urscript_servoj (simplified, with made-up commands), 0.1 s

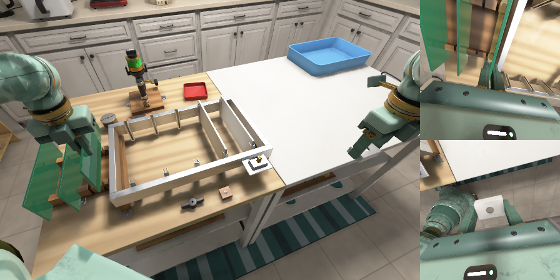R joints 104 40 -99 89 127 -104 41, 528 -247 183, 1 0 -100, 64 -77 1, 55. L joints 83 96 -83 126 119 -101 102, 317 416 159, 0 0 -100, 64 -77 0, 5. Torso joints 325. Base. Camera 132 5 542, 63 23 -74, 33 -94 -1
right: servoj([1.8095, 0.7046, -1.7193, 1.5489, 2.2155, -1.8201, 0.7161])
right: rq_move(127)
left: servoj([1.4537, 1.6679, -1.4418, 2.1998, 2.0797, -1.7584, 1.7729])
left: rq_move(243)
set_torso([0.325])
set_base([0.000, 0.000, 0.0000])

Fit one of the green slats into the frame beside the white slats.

right: servoj([1.8085, 0.7045, -1.7190, 1.5473, 2.2151, -1.8195, 0.7145])
right: rq_move(150)
left: servoj([1.4850, 1.5847, -1.3385, 2.1996, 2.2126, -1.9224, 1.9290])
left: rq_move(255)
set_base([0.000, 0.000, 0.0003])
